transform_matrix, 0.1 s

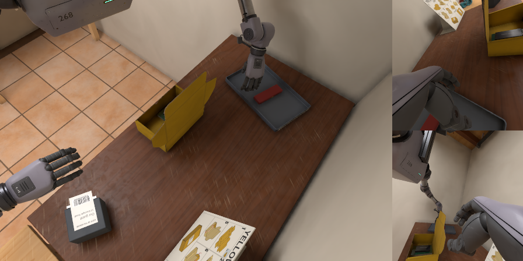R 323 -245 1147, -29 71 -64, 31 70 64, 40, tips 15 19 125, 23 75 126, 5 74 125, -13 74 122, -34 75 109. L 256 505 901, -24 3 -97, -79 57 21, 71, tips 15 -4 125, 24 -90 126, 5 -90 126, -15 -90 122, -37 -90 109. Base. Camera 710 -146 1769, -37 32 -87, 59 81 5
right matrix: -0.906 0.306 -0.292 0.323 0.008 0.704 0.710 -0.245 0.423 0.641 -0.640 1.147; gripper: 0.040; thumb: 0.015 0.019 0.125; index: 0.023 0.075 0.126; middle: 0.005 0.074 0.125; ring: -0.013 0.074 0.122; little: -0.034 0.075 0.109
left matrix: -0.565 -0.791 -0.236 0.256 -0.818 0.574 0.032 0.505 0.110 0.211 -0.971 0.901; gripper: 0.071; thumb: 0.015 -0.004 0.125; index: 0.024 -0.090 0.126; middle: 0.005 -0.090 0.126; ring: -0.015 -0.090 0.122; little: -0.037 -0.090 0.109
base: 0.000 0.000 0.000

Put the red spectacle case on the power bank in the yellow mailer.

right matrix: -0.906 0.306 -0.293 0.323 0.008 0.704 0.711 -0.245 0.423 0.641 -0.640 1.147; little: -0.034 0.076 0.109
left matrix: -0.451 -0.876 -0.172 0.283 -0.891 0.452 0.031 0.528 0.051 0.167 -0.985 0.894; index: 0.025 -0.090 0.126; little: -0.037 -0.089 0.108
